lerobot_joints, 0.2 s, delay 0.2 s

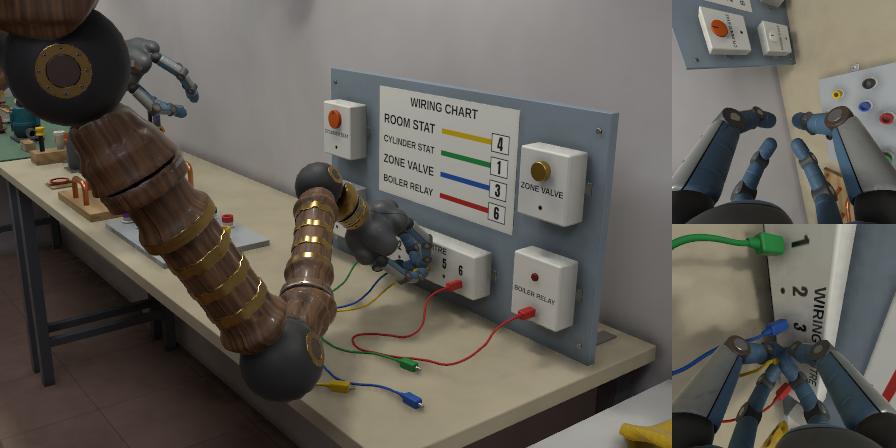R joints 22 27 -65 103 -13 -83 96, 771 -6 90, 75 -7 -65, 40 -75 53, 6, tips 0 -18 176, 6 -4 171, -3 8 171, -18 4 177. L joints 107 59 -69 126 80 -75 37, 563 553 350, 72 -23 -65, -65 -53 -54, 38, tips 0 29 179, 29 0 179, 0 -28 179, -29 0 179. Torso joints 409. Base. Camera -176 -1100 632, 54 78 -30, 82 -57 -1
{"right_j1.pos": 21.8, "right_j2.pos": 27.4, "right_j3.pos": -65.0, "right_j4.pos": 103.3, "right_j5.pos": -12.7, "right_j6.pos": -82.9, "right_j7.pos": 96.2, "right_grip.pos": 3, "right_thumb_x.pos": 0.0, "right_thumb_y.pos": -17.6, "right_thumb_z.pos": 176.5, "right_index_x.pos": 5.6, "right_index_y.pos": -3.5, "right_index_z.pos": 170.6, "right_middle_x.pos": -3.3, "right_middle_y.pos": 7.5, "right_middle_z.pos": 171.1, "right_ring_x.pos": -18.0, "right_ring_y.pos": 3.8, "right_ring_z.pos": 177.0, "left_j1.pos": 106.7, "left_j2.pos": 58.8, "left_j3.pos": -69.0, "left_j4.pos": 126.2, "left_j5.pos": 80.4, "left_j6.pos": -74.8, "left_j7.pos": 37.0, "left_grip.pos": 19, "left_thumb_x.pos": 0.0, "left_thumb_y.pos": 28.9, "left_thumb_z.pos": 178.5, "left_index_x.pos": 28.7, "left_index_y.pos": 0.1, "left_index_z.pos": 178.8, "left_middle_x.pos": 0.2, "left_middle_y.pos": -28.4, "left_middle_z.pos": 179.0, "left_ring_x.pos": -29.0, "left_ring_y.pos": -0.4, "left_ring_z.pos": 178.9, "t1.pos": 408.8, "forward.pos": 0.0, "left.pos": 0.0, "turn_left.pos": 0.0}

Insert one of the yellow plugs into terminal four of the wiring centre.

{"right_j1.pos": 21.8, "right_j2.pos": 28.5, "right_j3.pos": -65.2, "right_j4.pos": 101.5, "right_j5.pos": -11.7, "right_j6.pos": -81.7, "right_j7.pos": 96.8, "right_grip.pos": 0, "right_thumb_x.pos": 0.0, "right_thumb_y.pos": 8.4, "right_thumb_z.pos": 158.4, "right_index_x.pos": -20.4, "right_index_y.pos": 0.5, "right_index_z.pos": 149.6, "right_middle_x.pos": 0.7, "right_middle_y.pos": -19.5, "right_middle_z.pos": 150.1, "right_ring_x.pos": 20.1, "right_ring_y.pos": -6.3, "right_ring_z.pos": 146.9, "left_j1.pos": 106.5, "left_j2.pos": 58.9, "left_j3.pos": -69.0, "left_j4.pos": 126.0, "left_j5.pos": 80.3, "left_j6.pos": -74.7, "left_j7.pos": 37.1, "left_grip.pos": 19, "left_thumb_x.pos": 0.0, "left_thumb_y.pos": 29.1, "left_thumb_z.pos": 177.8, "left_index_x.pos": 28.8, "left_index_y.pos": 0.2, "left_index_z.pos": 178.8, "left_middle_x.pos": -0.1, "left_middle_y.pos": -28.2, "left_middle_z.pos": 178.9, "left_ring_x.pos": -29.4, "left_ring_y.pos": -0.1, "left_ring_z.pos": 178.4, "t1.pos": 408.4, "forward.pos": 0.0, "left.pos": 0.0, "turn_left.pos": 0.0}
